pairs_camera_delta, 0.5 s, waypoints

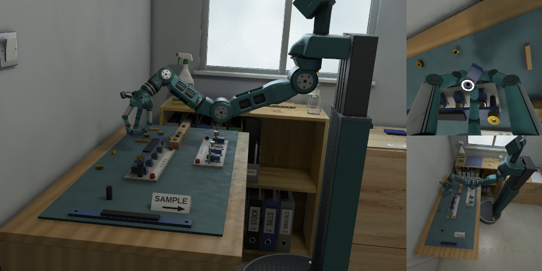R -269 -21 1724, -26 96 11, 77 14 62, 31, tips 0 -25 152, 19 11 151, -21 12 151. Base. Camera 1409, 5 -96 -27

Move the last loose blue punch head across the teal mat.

position x=+103 y=+18 z=-166 rotation rx=+0.8 ry=-11.8 rz=-3.8 grip=-15 thumb thumb_x=+0 thumb_y=+7 thumb_z=-2 index index_x=-1 index_y=-4 index_z=-1 middle middle_x=+2 middle_y=-5 middle_z=-1 | base forward=+0 left=+0 turn_left=+0.0
